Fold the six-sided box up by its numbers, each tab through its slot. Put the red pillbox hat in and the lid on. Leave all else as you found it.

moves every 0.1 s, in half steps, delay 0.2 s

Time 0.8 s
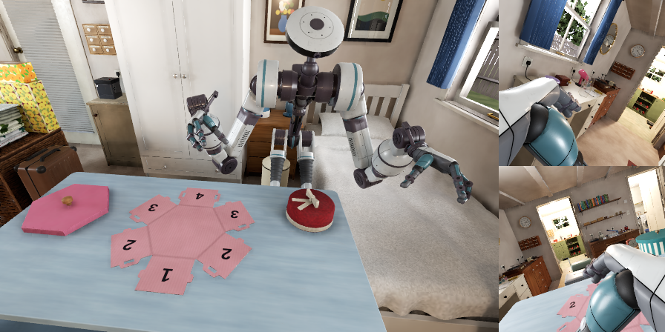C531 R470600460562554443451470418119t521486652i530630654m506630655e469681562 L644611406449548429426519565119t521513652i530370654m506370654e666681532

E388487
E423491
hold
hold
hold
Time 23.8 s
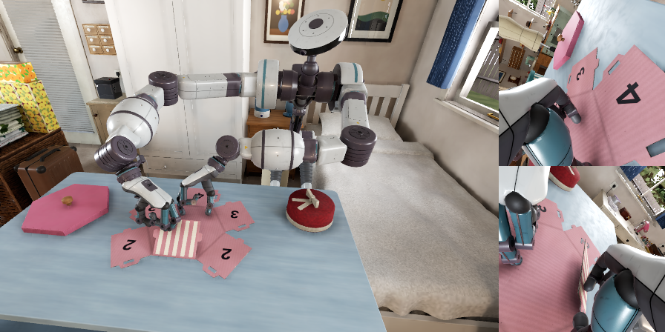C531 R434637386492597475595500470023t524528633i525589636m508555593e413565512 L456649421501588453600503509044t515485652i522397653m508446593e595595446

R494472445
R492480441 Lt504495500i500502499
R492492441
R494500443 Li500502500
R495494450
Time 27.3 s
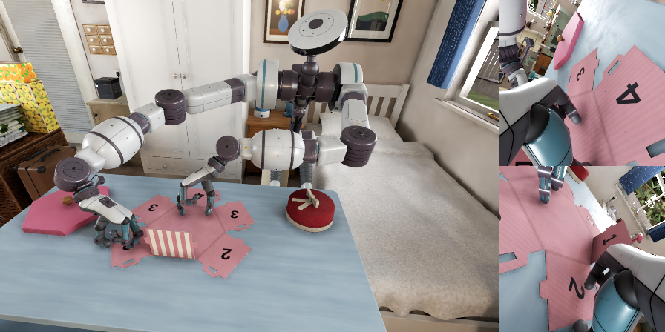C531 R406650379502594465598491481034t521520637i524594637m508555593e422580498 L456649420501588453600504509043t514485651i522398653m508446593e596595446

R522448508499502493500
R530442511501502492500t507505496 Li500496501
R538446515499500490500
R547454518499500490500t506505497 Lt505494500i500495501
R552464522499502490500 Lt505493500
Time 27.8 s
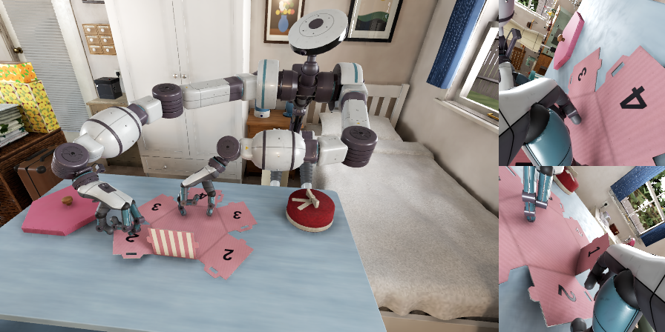C531 R411636382506593464597486481032t525522635i524594637m508555593e417574505 L456649420501588453600504509046t513489652i521398653m508446593e596595445

R556474523499502490500 Lt505492500i501495500
R558486522499500490500 Li501495500
R554498520t506500501 Lt505492500i501495500
R540494516t501499501 Lt506492500
R533494514t499499501
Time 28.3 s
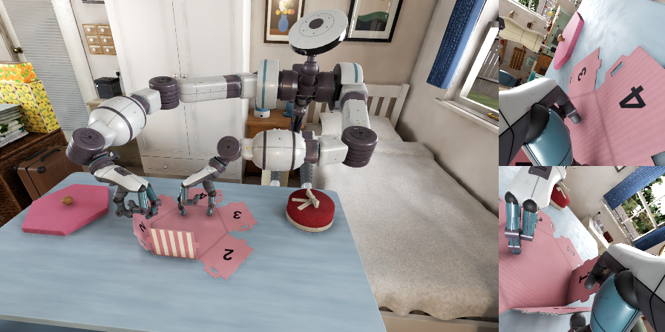C531 R425628388511592463596481481028t529525633i524594637m508555593e411571516 L457650420501588453600504509045t513487651i521397653m508446593e596595445

R529500513500500497500t499499501 Li502497501
R523504509t498499501 Lt506493501
R515504506t497499501
R513504503 Li501497500
R510506499t499500500 Li501497500
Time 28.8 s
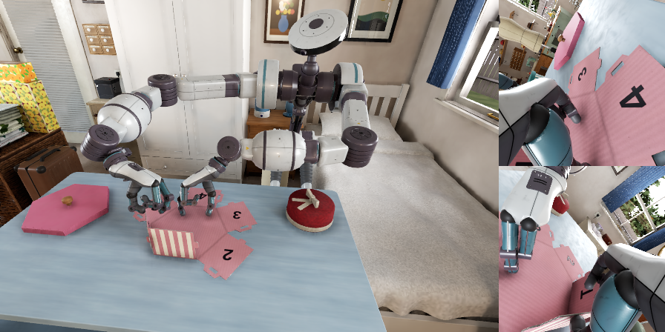C531 R431627391512592462596480481031t525522635i524594637m508555593e408570522 L456649420500588453600504509044t513485651i521396654m508446593e596595445

hold
Rt502502499 Lt506492500
hold
R505506496t503503499
R501502494t501500505i499503506 L499516496t508497497i501503494
R489498491t501494512i498507511 L499508496t509496491i502507489
R483482486t501492515i498508514 L497490497t510492485i501506492
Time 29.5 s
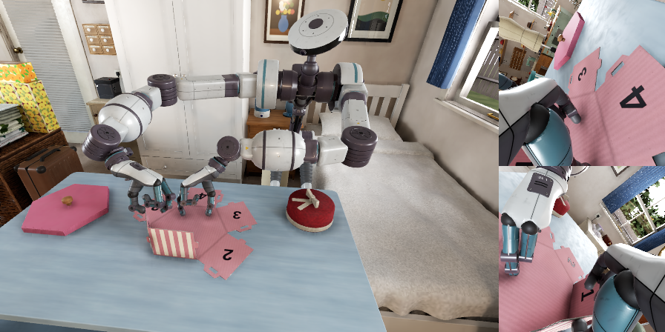C531 R432627392512592463596480481033t523521636i524595638m508555593e408570522 L456650420501588453600504509044t513485651i521396652m508446593e596595445

R481456487t500495511 L497466500t508495489i501504492
R493438501498504501500t498497505i499502505 L508452485504504502500t502497494i500502496
R510440518499512506500t498495502 L529460463508514501500t501494500i502509496m500500498
R527464535498520510500t499499500 L549470433514524498500t500499498i500501498m500500499
R537492544497526513500 L562476415520532499500t500499500i500501500
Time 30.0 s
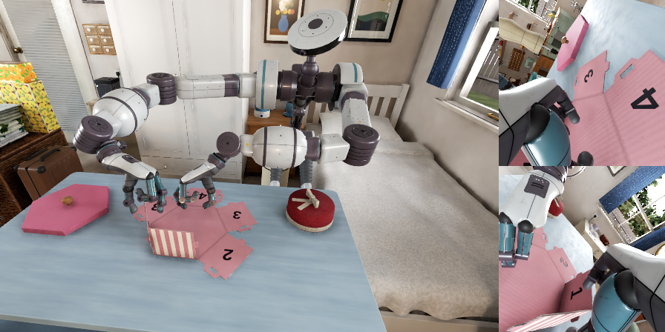C531 R429617391510592462596480478046t522512652i521603653m508555593e408566524 L458643416499590455600504505030t523477637i524407640m508446593e599591444

R540526550497528513500 L571478401521534500500t500496499i500504500m500500497
R541552549497526513500 L576486400523536502500t501491498i501509498m500500496
R536572543499524511500 L578496403523534499500t501493498i501507498m500500496
R527582532498520510500 L581510406520532499500t500506499i499494499m500500503
R515584521498518507500 L579518410517526499500t500504498i500496497e487514503
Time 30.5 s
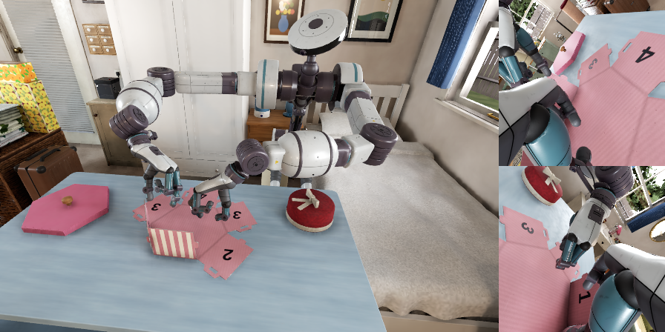C531 R438623402490591460590491457046t522513652i521603653m508555593e402566542 L475639395488596473597505476018t524469635i525415638m508446588e610592442

R506578513498514507500 L576526416514522498500t500507498i500494497m500500504e477506504
R501562507499512506500 L566526426510518497500t500504500i500497499
R497546503498508504500 L553526442507514496500i499497501
R499526498 L536518462505508496500
hold
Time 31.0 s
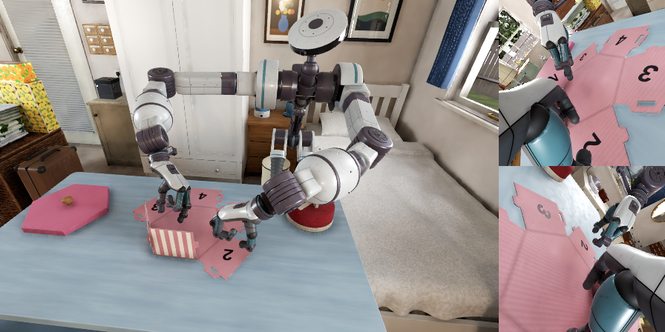C531 R440641405480590461584495446046t522513652i521603653m508555593e401568545 L492644375485598487591509459030t524477634i524407636m508446593e604594444

R500502500500502500500 L505502496499500498500
hold
hold
R505522503500502500500e502510499 L503524497500502500500
R509542505500504500500e500512497 L506546498500506500500e488510502
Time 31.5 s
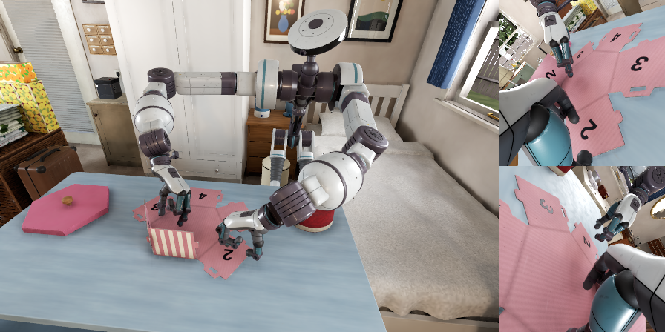C531 R440642405480590461583495445046t522513652i521603653m508555593e401568545 L495645373485598488590509458031t524477635i524407636m508446593e603594444

R509552505501504502500 L504550499e491508502
R504538499 L500534500e497502500
R500534500t501501501 L493516504e497496500
L484512508e497494497
Rt505502501i501500500 L478506508e497490497
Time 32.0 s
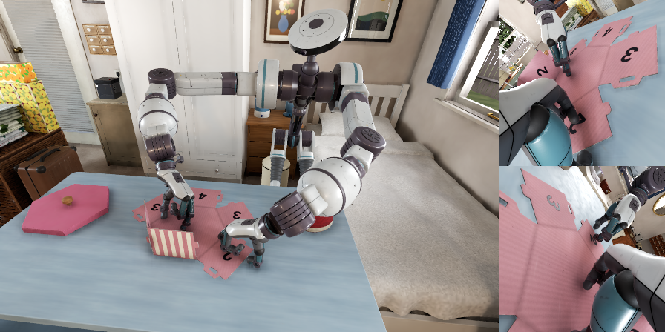C531 R442648407476589462582497442047t516512651i521603653m508555593e402569543 L496653374484598488589509455031t524477634i524407636m508446593e601595444

Rt506503501 L484506506e500492497
L490498501
Rt507503501 L492492499503500503500
Rt507503501 L492484499504500505500t501498500
Rt508504501 L490478501505500506500
